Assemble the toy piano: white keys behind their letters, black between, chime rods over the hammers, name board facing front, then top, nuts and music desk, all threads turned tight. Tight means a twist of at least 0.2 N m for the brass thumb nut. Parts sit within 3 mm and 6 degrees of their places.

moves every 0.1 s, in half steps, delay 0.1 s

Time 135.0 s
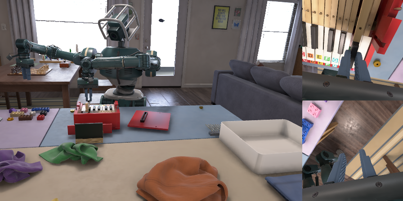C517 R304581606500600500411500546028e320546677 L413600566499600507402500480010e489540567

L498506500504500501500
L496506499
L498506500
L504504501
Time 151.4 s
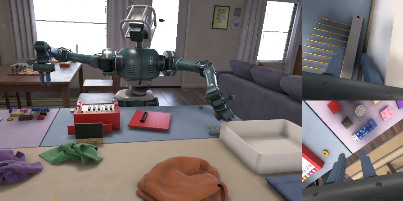C517 R349581573500600500403500525028e349545645 L609616522554584507520495402029e583549590

hold
hold
hold
hold
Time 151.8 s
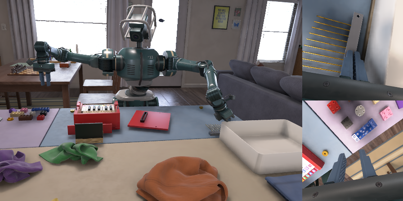C517 R349581573500600500403500525028e349545645 L608616522554584506520495402000e583549590

hold
L500542510520502490538
L501552514526502489500
L501558514
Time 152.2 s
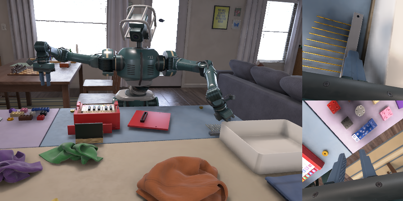C517 R349581573500600500403501525028e349545645 L609616522555583507520496402006e582550589

L500560512523502492500
L500558512
hold
hold
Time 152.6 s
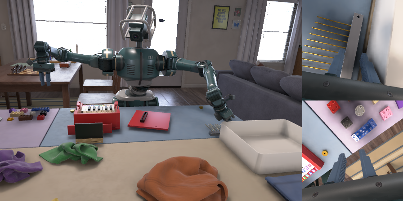C517 R349581573500600500403501525028e349545645 L609616522554584507520496402038e583550589

hold
L503540514
L505524515530502486500
L512514518531504484500
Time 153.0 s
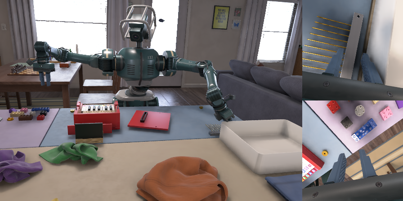C517 R349581573500600500403500525028e349546645 L609615522555583509519498402038e582549589

L518510517531504484500
L515512515
hold
hold
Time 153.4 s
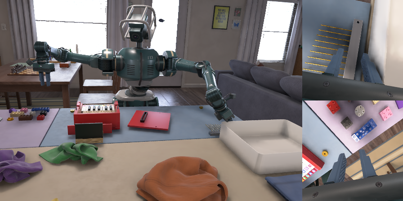C517 R349581572500600500403500525028e349545645 L610613523559580515517506402038e579550587

hold
L506530509506498497500
L503540507500496498500
L503552507500496500500
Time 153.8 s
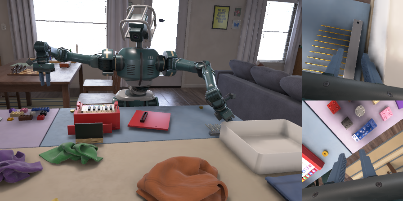C517 R349581572500600500403500525028e349545645 L609614523558580513518502402038e580549588

L504562511
L507560513
L507558515517498493462
L507556517519498492500
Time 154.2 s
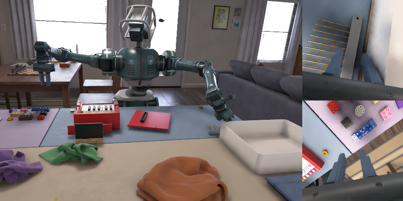C517 R349581573501600500403501525028e349545645 L609615522556583508519497402036e582550589

hold
hold
L510552518
hold
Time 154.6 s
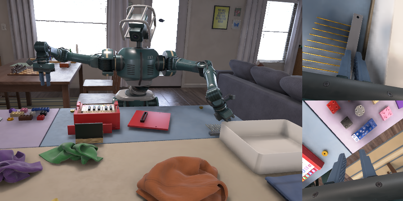C517 R349581573501600500403501525028e349545645 L609616522555583507519496402000e583550590

hold
hold
L510552518522500490538
hold
hold
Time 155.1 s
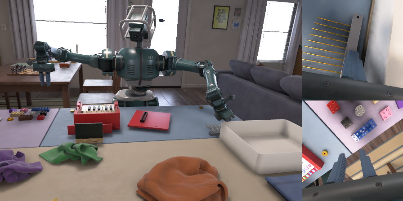C517 R349581573501600500403501525028e349545645 L609616522555583507519496402004e583550589

hold
hold
hold
hold
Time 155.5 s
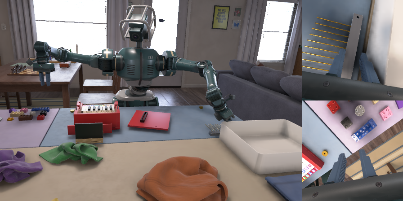C517 R349581573501600500403501525028e349545645 L609616522555583507519496402038e583550589

hold
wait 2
L509536517524500489500
L512520518526500489500
L514514518528502486500
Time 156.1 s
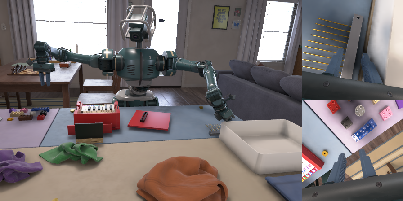C517 R349581573500600500403500525028e349546645 L609615522555583510519499402038e582549589

L516510517528502484500
L515514515522502488500
hold
hold
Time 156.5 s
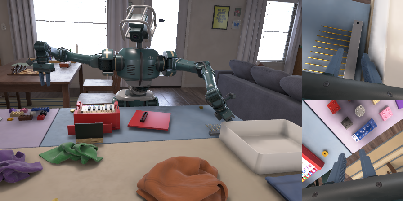C517 R349581572500600500403500525028e349545645 L610613523559579515517506402038e579550587

hold
L506532509504496499500
L502540508498496502500
L502552508500496500500
L504560511
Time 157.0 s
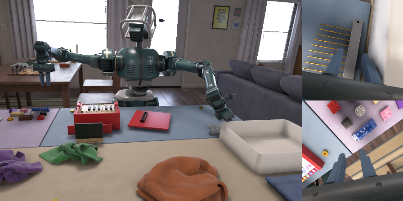C517 R349581572500600500403500525028e349545645 L609614523557581512518501402038e581550588

L507560513511498496500
L507558515515500495462
hold
hold
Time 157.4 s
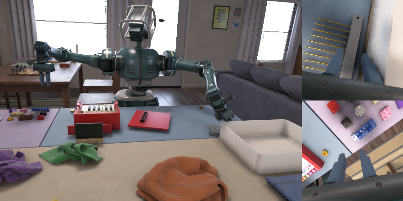C517 R349581573501600500403501525028e349545645 L609616522555583508519496402029e583550589

hold
hold
hold
hold
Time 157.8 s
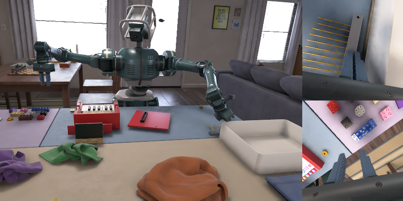C517 R349581573501600500403501525028e349545645 L609616522555583507519496402000e583550590

hold
L510552518522500490538
hold
hold
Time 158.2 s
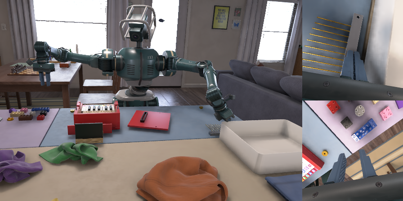C517 R349581573501600500403501525028e349545645 L609616522555583507519496402010e583550590

hold
hold
hold
hold
